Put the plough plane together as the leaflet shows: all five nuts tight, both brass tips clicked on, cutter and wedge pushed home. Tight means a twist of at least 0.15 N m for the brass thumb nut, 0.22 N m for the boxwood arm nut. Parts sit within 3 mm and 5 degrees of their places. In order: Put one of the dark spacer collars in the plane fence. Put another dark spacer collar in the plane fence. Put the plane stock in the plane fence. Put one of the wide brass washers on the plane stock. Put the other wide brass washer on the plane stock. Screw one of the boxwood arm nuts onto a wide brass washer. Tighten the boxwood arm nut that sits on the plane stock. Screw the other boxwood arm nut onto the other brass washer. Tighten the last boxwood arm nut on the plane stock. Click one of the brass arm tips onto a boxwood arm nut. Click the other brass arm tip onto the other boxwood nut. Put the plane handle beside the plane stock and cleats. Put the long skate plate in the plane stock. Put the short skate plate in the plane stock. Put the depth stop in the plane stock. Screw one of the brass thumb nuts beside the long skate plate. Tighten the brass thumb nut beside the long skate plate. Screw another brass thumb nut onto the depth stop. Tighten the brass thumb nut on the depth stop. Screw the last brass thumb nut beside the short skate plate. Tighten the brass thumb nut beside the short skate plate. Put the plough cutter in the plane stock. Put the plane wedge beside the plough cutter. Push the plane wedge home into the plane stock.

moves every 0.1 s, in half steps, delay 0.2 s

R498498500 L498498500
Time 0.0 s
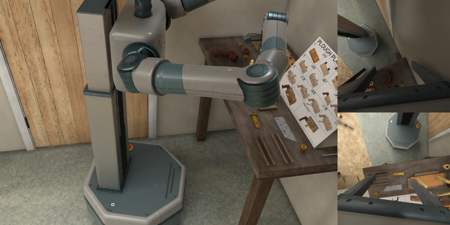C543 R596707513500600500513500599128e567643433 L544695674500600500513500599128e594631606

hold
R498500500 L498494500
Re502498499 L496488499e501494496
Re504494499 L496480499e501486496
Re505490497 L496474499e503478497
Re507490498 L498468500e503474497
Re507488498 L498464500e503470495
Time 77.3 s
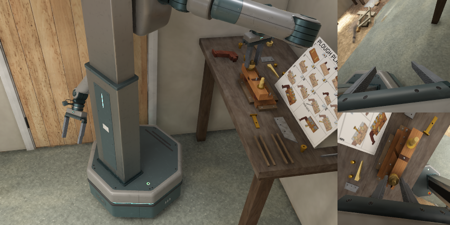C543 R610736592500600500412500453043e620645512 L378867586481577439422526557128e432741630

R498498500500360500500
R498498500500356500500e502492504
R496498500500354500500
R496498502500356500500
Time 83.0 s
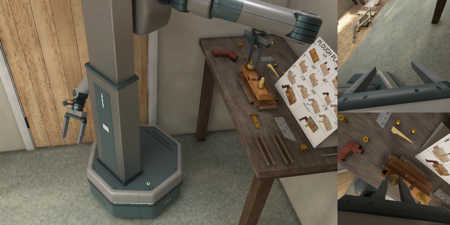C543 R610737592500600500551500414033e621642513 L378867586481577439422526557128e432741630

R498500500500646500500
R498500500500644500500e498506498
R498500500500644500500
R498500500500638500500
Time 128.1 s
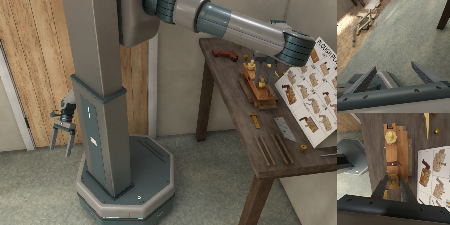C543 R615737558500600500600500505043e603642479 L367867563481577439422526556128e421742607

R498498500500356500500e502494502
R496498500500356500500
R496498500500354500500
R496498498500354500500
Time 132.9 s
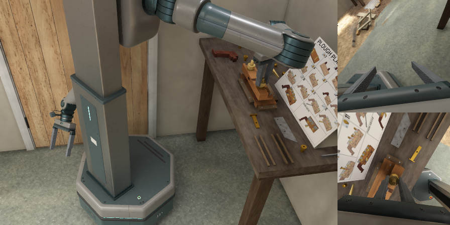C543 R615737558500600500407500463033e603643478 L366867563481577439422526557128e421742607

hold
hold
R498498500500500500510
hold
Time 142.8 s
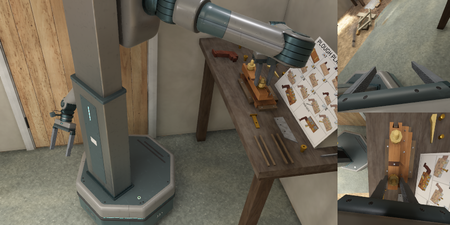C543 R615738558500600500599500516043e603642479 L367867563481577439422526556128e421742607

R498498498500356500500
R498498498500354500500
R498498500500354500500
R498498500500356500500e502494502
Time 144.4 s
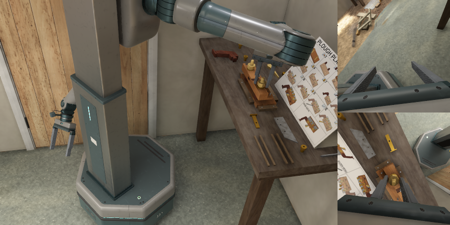C543 R615738558499600500412499547043e604641479 L366867563481577439422526557128e421741607

R498498500500500500462
hold
R498498500500526500500
R498498500500570500500e502494502
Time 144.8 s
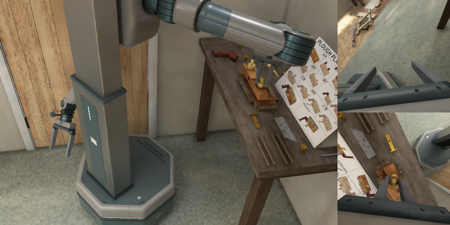C543 R615738558500600500412500547033e604641479 L366867563481577439422526557128e421741607

R498498500500610500500
R498498500500634500500
R498498500500642500500
R498498500500644500500
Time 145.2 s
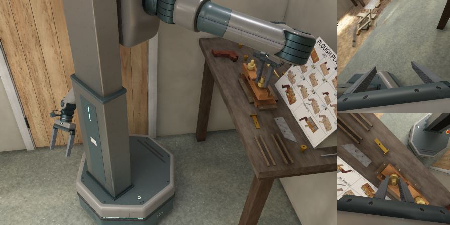C543 R615738558500600500438500578033e604641479 L366867563481577439422526557128e421742607

R498498500500644500500
R498498500500644500500
R498498500500646500500e500500500
R498498500500646500500
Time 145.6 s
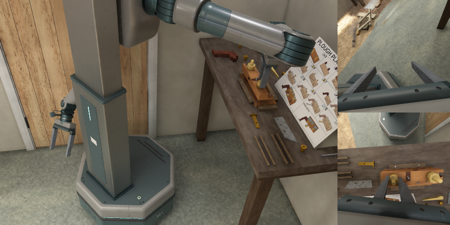C543 R615738558500600500516500599033e603642479 L366867563481577439422526557128e421742607

R498498500500646500500
R498498500500644500500
R498498500500644500500
R498498500500646500500e500502500
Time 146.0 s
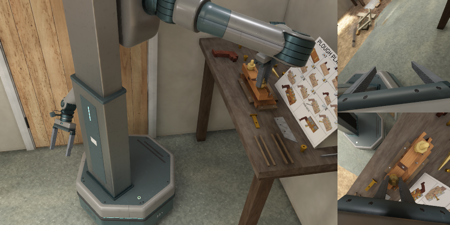C543 R615738558500600500584500554033e603642479 L366867563481577439422526557128e421742607

R498498500500646500500
R498498500500646500500
R498498500500644500500
R498498500500644500500e502498504
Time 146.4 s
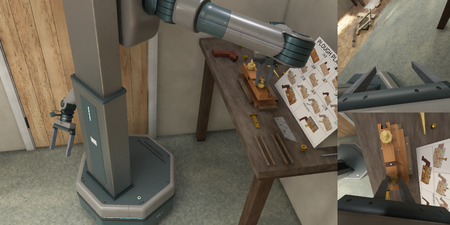C543 R615738558500600500597500474033e603643479 L366867563481577439422526557128e421742607

R498498500500646500500
R498498500500646500500
R498498500500646500500
R498498500500644500500
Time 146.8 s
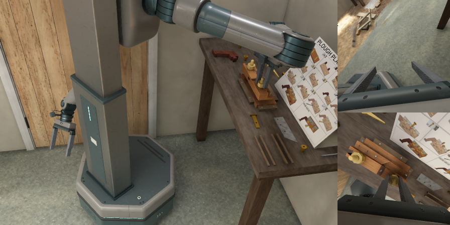C543 R615739558500600500545500411033e603643479 L366867563481577439422526557128e421742607

R498498500500646500500
R498498500500646500500e500500500
R498498500500646500500
R498498500500644500500
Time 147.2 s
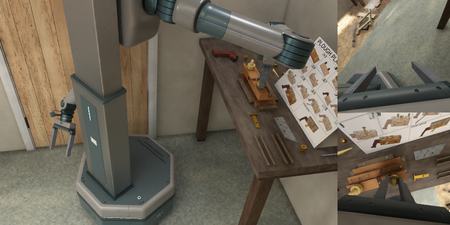C543 R615739558500600500464500407033e603644479 L366867563481577439422526556128e421742607

R498498500500620500500
R498498500500576500500
hold
hold
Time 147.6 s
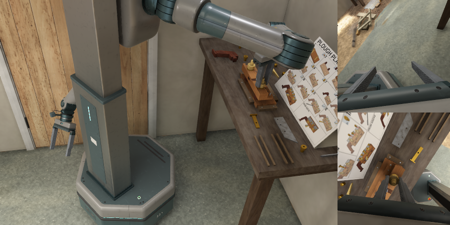C543 R615739558500600500410500457033e603644479 L366867563481577439422525557128e421741607

hold
hold
R498498500500500500510
hold
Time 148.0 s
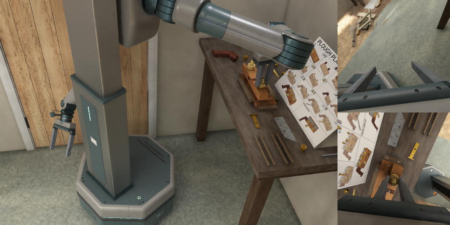C543 R615739558500600500406500466033e603644479 L366867563481577439422526557128e421741607

hold
hold
R496496500500492500500
R496496500500454500500
R496498500500410500500
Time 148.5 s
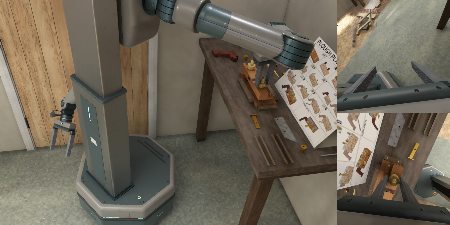C543 R616739558500600500406500466043e603644479 L366867563481577439422526557128e421741607

R498498500500376500500e502492500
R498498500500360500500
R498496500502356500500
R498498500502356500500
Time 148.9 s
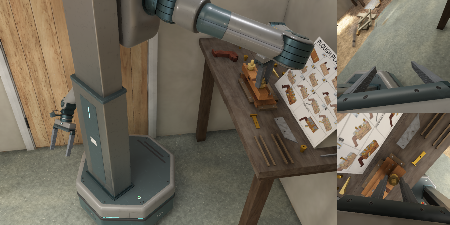C543 R615739558500600500427499432043e603644479 L366867563481577439422526557128e421741607

R498498500502356500500
R498498500500354498500
R498498500500354498500e502494502
R496498500500354498500
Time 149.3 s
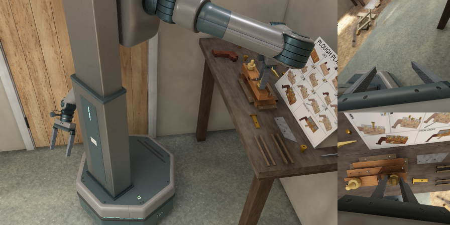C543 R615739558500600500501500400043e603643479 L366867563481577439422526557128e421742607

R496496500500356500500
R496496500500356500500
R498498500500356500500
R498498500500356500500
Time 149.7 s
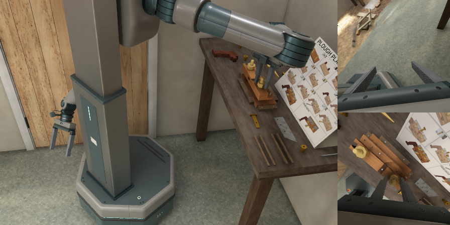C543 R615739558500600500575500434043e603643479 L366867563481577439422526557128e421742607

R498498500500354500500e502494502
R498498500500354500500
R498498500500354500500
R498498500500356500500
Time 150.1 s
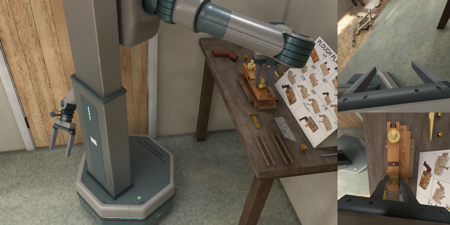C543 R615739558500600500599500512043e603643479 L366867563481577439422526557128e421742607

R498496500500356500500
R498496500500356500500e502494502
R496498500500354500500
R496498500500360500500
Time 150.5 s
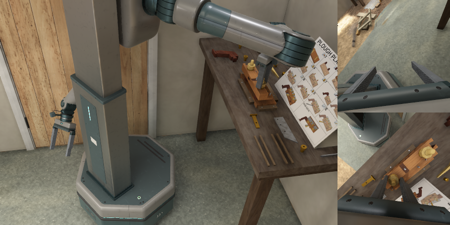C543 R615739558500600500558500582043e604642479 L366867563481577439422526557128e421742607

R496498500500388500500
R498496500500424500500
R498496500500460500500
hold
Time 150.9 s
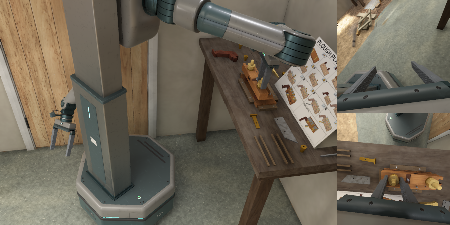C543 R615739558500600500483500599043e604642479 L366867563481577439422526557128e421742607

hold
hold
hold
R498498500500500500460
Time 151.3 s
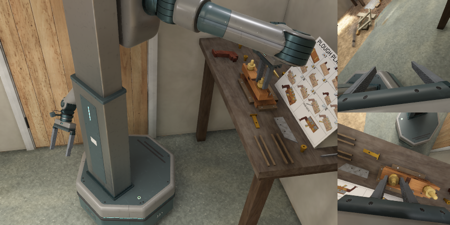C543 R615739558499600500466500594043e604642479 L366867563481577439422526557128e421742607

R498498500500500500460
R498498500500500500467
hold
R498498500500524500500
R498498500500568500500
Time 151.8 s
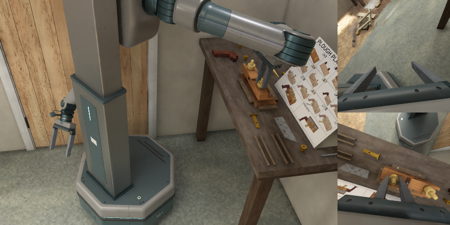C543 R615739558499600500466500594033e604642479 L366867563481577439422526557128e421742607

R498498500500610500500
R498500500500634500500e500498500
R498498500500642500500
R498498500500644500500
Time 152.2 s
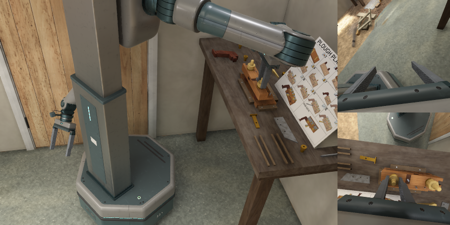C543 R615739558499600500496500600033e604642479 L366867563481577439422526557128e421742607

R498498500500646500500
R498498500498646500500
R498498500498646500500
R498498500498644500500e502500502
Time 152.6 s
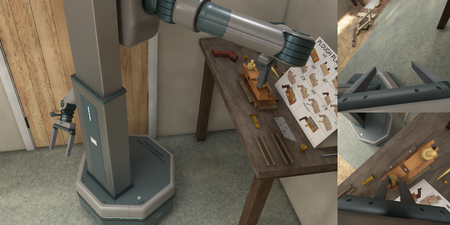C543 R615739558500600501570500571033e603642479 L366867563481577439422525557128e421741607

R498498500500644500500
R498498500500644500500
R498498500500646500500
R498498500500646500500
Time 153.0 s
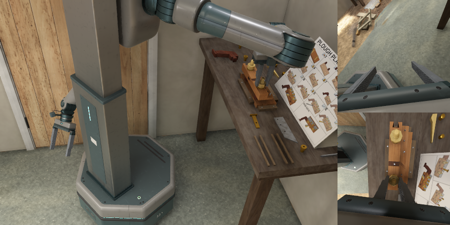C543 R615739558500600500600500495033e603642479 L366867563481577439422526557128e421742607

R498498500500646500500e502498504
R498498500500644500500
R498498500500630500500
R498498500500608500500
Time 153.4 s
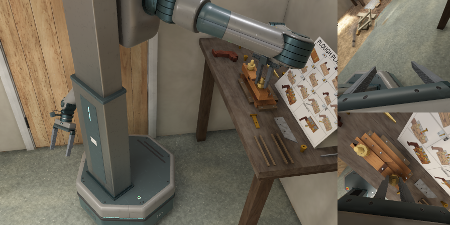C543 R615739558500600500563500423033e603643479 L366867563481577439422526556128e421742607

R498498500500586500500
R498498500500570500500
R498498500500554500500
R498498500500536500500
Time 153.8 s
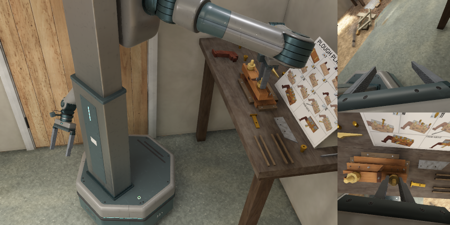C543 R615739558501600500502500400033e603643479 L366867563481577439422526557128e421742607

hold
hold
hold
hold
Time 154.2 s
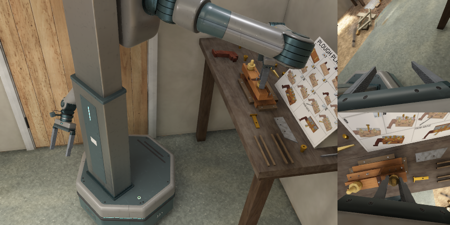C543 R615739558500600500481500402034e603643479 L366867563481577439422526557128e421742607

hold
R496498500500506500510
hold
R498496500
R498486500
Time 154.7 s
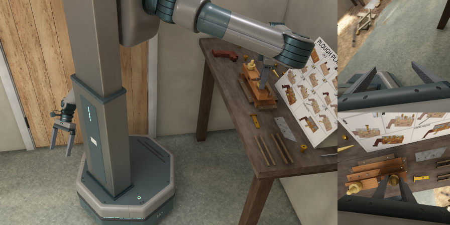C543 R615739558500600500480500402044e603643479 L366867563481577439422526557128e421742607

R498472500
R498446500
R498422502
R500400506
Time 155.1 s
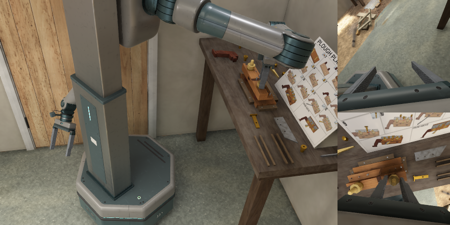C543 R615738558500600500478500402044e603643478 L366867563481577439422526557128e421742607

R506392516500498500489
R523418545500492500500e523480537
R542454579500488500500
R557482605500486500500
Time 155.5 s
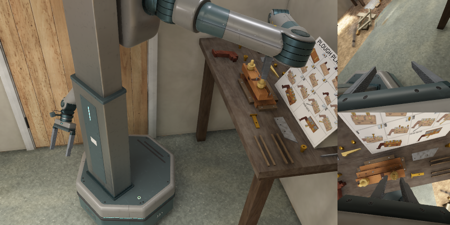C543 R616723559500600500478500402039e602640476 L366867563481577439422526557128e421742607

R563494614498484500500
R563496616500484500500
R561498616500484500500
R561498616500484498500e533504617
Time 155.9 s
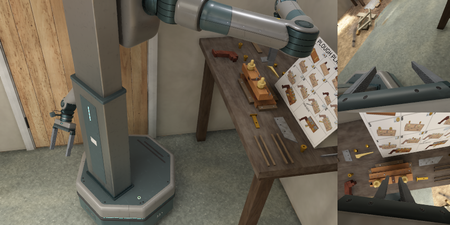C543 R625718573500600500486500401033e610639491 L366867563481577439422526556128e421742607

R563502612500484498500e527504619
R565522598502482498500e521510612
R566550580502482498500
R568578560502484498500
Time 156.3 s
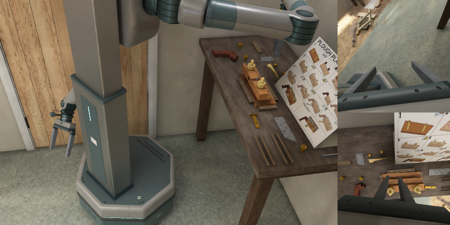C543 R636718592499600499495499400033e616640511 L366867563481577439422526556128e421741607

R569594544502484498500
R569604536502484496500
R567606532500484496500
R561600530500484496500
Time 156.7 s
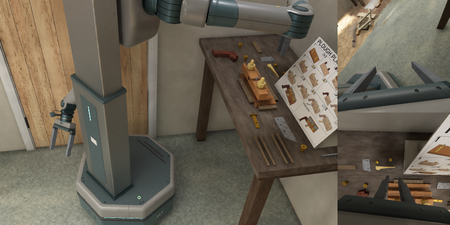C543 R647728604499600500505500400033e618645527 L366867563481577439422526557128e421742607

R551592527500486496500
R534572517
R518554506
R508530500
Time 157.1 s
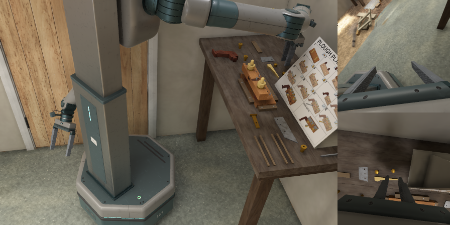C543 R658745610499600500514500401033e617654540 L366867563481577439422526556128e421742607

hold
hold
hold
R496498500500500500500
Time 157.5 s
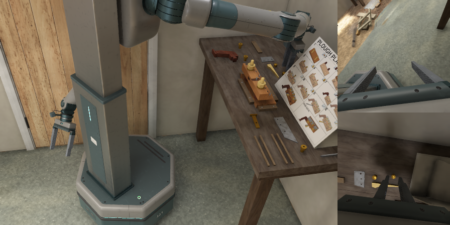C543 R660752611500600500516500401033e616658543 L366867563481577439422526557128e421742607

hold
R496502500
R498512500
R498526502
R498540500
R498544500
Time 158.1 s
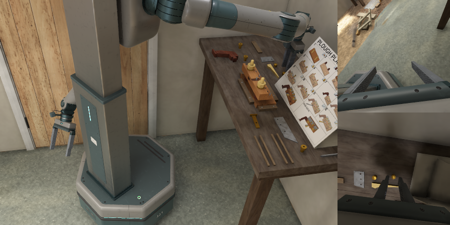C543 R660753611500600500516500401033e615659544 L366867563481577439422526557128e421742607

R498536500
R498522500
R498510500
R498502500
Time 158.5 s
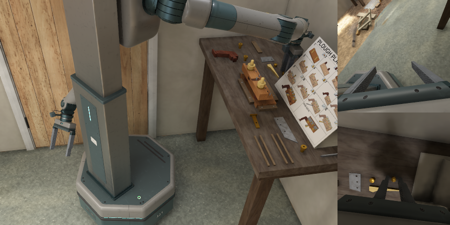C543 R660760611500600500516500401033e614663546 L366867563481577439422526557128e421742607

hold
R498498500500500500467
hold
hold
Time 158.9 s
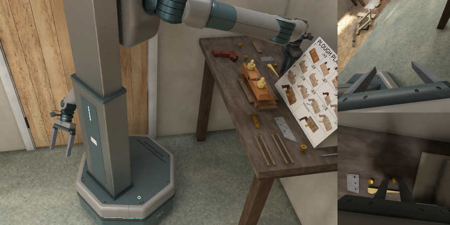C543 R660762611500600500516500401033e614664547 L366867563481577439422526557128e421742607

hold
R496490500
R496478500
R494460500
R486442500
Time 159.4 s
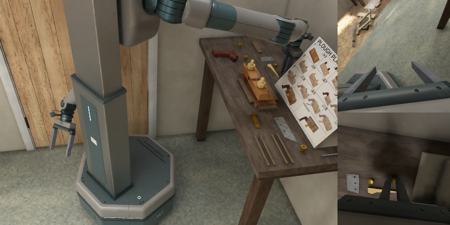C543 R660762611500600500516500401016e614664547 L366867563481577439422526557128e421742607

R468426499
R444412495
R424404496e515442444
R412400494
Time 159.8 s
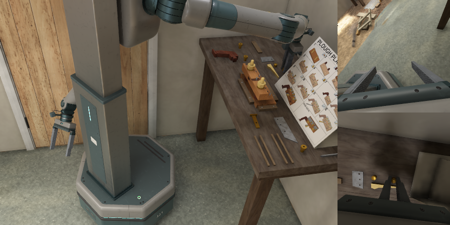C543 R659754611500600500515500401016e615659543 L366867563481577439422526557128e421742607

R408400494
R406400494
R404408486
R399424475
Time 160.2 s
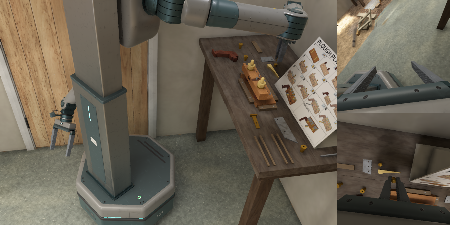C543 R646738611501600500516500401016e618650533 L366867563481577439422526557128e421742607

R397448455
R394474437
R396492427e492490426
R402502424
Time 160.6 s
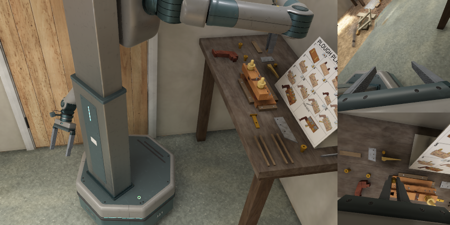C543 R630725607501600500516500401016e618644524 L366867563481577439422526557128e421742607

R418506438
R441508455
R463510475
R482506488500500502500
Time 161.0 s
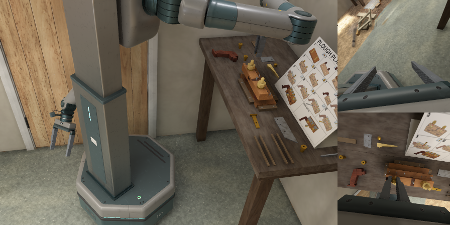C543 R614725595501600500515500401016e616643512 L366867563481577439422526557128e421742607

hold
hold
hold
hold
